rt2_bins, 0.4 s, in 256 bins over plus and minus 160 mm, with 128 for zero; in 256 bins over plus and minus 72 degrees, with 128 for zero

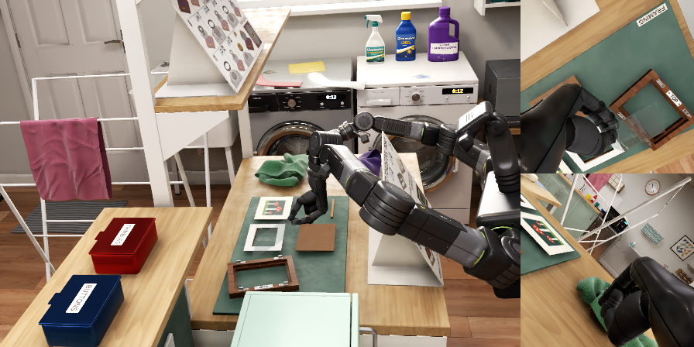R 747 -301 75, 43 22 -88, 71 52 48, 0, tips 22 44 81, 17 48 125, 6 43 75, -10 40 66, -23 39 60. L 619 204 151, 72 36 -59, 56 18 81, 0, tips 15 -39 124, 24 -50 125, 6 -51 125, -10 -43 56, -22 -42 51. Base. Camera 52 1511 975, 41 -81 -43, -91 -41 -9

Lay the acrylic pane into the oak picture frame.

0 128 128 128 128 128 128 255 128 128 128 128 128 128 128 128 128 128 128 128 128 128 128 135 155 118 129 130 146 254 128 128 128 128 128 128 128 128 128 128 128 128 128 128 128 128 128 128
